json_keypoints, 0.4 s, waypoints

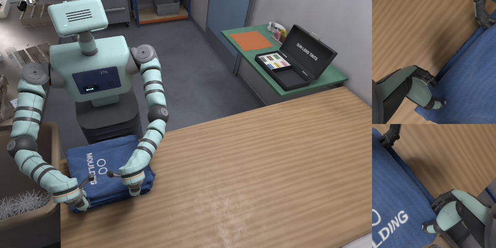R 520 -154 94, -74 -4 -67, 67 3 -74, 38, tips 13 14 104, 18 64 105, 4 64 105. L 530 39 95, -74 4 -67, -67 4 74, 35, tips 13 -14 104, 17 -61 105, 3 -64 105. Base. Camera 1014 66 985, -61 25 -75, 35 94 3
{"right": {"points": [608.5, -149.4, 174.8, 500.3, -154.7, 115.6, 539.0, -152.7, 72.9], "thumb": [12.7, 13.6, 104.4], "index": [18.0, 64.0, 105.4], "middle": [3.7, 63.7, 105.1]}, "left": {"points": [618.5, 34.2, 175.7, 511.0, 39.8, 115.7, 548.1, 37.7, 74.7], "thumb": [12.8, -14.4, 104.3], "index": [17.5, -61.2, 104.9], "middle": [3.3, -63.6, 105.2]}, "base": [0.0, 0.0, 0.000]}

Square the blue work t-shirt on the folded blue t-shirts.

{"right": {"points": [608.1, -149.4, 175.3, 504.5, -154.4, 110.8, 534.6, -152.8, 77.9], "thumb": [12.7, 19.9, 104.4], "index": [17.9, 56.0, 105.4], "middle": [3.7, 55.8, 105.1]}, "left": {"points": [617.7, 34.0, 176.5, 514.9, 39.5, 111.2, 544.2, 37.9, 79.3], "thumb": [12.9, -20.6, 104.4], "index": [17.4, -55.1, 104.9], "middle": [3.3, -55.6, 105.2]}, "base": [-0.2, 0.0, 0.000]}
